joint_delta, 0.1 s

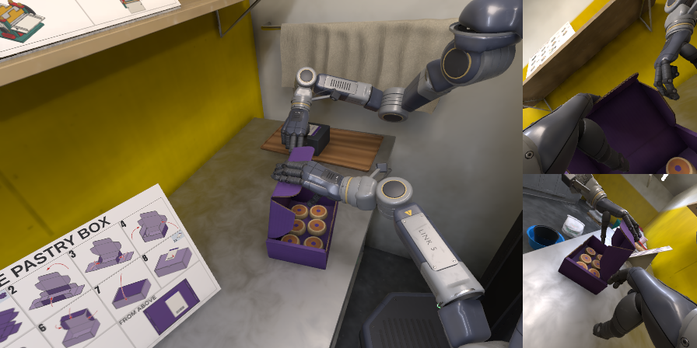R joints 65 50 -57 79 89 -95 -72, 469 -290 123, 5 17 -98, 26 95 18, 78, tips 15 0 124, 24 93 126, 7 93 125, -10 41 66, -21 39 59. L joints 33 34 -99 107 -40 -51 73, 481 -82 166, 65 -32 -68, -61 30 -73, 96, tips 15 12 123, 21 -114 121, 4 -106 125, -13 -107 122, -28 -104 102. Torso joints 637. Base. Camera 459 470 640, 15 -78 -61, -99 -9 -12

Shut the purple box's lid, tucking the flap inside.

R498501500496500501498501t500500500i500500500m500500500r500500500l500500500 L537473444529489462486497t500500500i501514505m500501500r500500499l499500500 B500500500
